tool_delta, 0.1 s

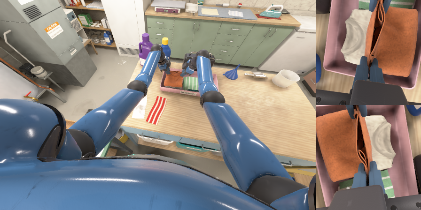R 196 583 653, -33 89 31, 20 -25 95, 8. L 86 583 677, 42 90 15, -21 25 -95, 7. Base. Camera 703, 0 85 53, 100 0 0

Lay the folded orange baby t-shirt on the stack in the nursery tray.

R498504506497499500499 L498496507503500501499 B500500500
